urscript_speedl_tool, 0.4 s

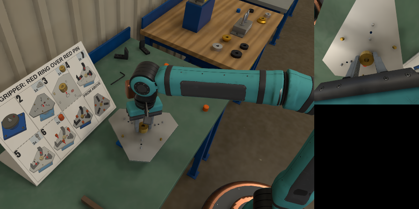R 13 746 609, 0 100 0, -94 0 -34, 37. Base. Camera 832, 6 72 69, 100 -8 0

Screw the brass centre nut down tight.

speedl(in_tool([0.000, 0.000, 0.000, 0.00, 0.00, 1.99]), a=5)
rq_move(185)
set_base([0.000, 0.000, 0.000])
